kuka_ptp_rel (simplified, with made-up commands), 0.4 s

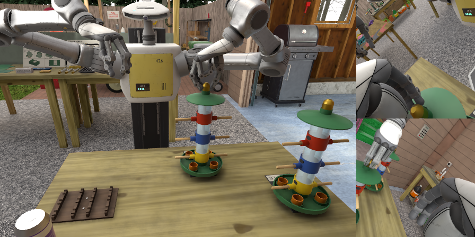R joints 100 85 -67 136 91 -48 41, 526 -127 382, 19 19 -96, 67 69 26, 38, tips 14 24 134, 26 78 135, 7 78 136, -11 43 71. L joints 78 59 -35 106 127 -92 -34, 535 145 330, 0 0 -100, 32 95 0, 18, tips 16 -33 134, 25 -67 135, 7 -68 135, -10 -45 61. Torso joints 573. Base. Camera 1180 -81 513, -89 18 -41, 20 98 1

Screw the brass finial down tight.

R: PTP_REL {A1 0.06, A2 0.05, A3 0.04, A4 0.09, A5 0.00, A6 -0.03, A7 0.08}
R: GRIP(38.0)
L: PTP_REL {A1 -0.65, A2 6.39, A3 -1.95, A4 9.43, A5 -9.12, A6 11.48, A7 21.74}
L: GRIP(22.3)
L: SET_thumb({thumb_x -0.3, thumb_y 2.9, thumb_z 0.7})
L: SET_index({index_x 0.1, index_y -2.4, index_z 0.2})
L: SET_middle({middle_x 0.0, middle_y -2.3, middle_z 0.1})
